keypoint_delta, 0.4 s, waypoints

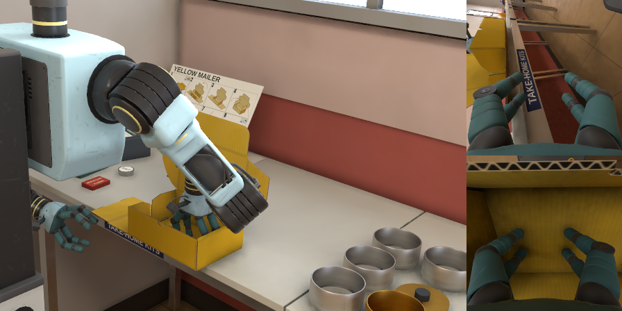R -54 723 1347, 0 100 0, -75 0 66, 58, tips 19 -37 131, 19 37 131, -19 37 131, -19 -37 131. L -355 795 1483, 90 34 -27, -33 94 9, 60, tips 19 38 131, 19 -38 131, -19 -38 131, -19 38 131. Base. Camera 1520, 2 35 94, 100 -6 0

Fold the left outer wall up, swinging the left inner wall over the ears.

R501511499496500502503500496t500503500i500500500m500499500r500499501 L501475500499504502502495502t500500500i500500500r500500500 B500500500
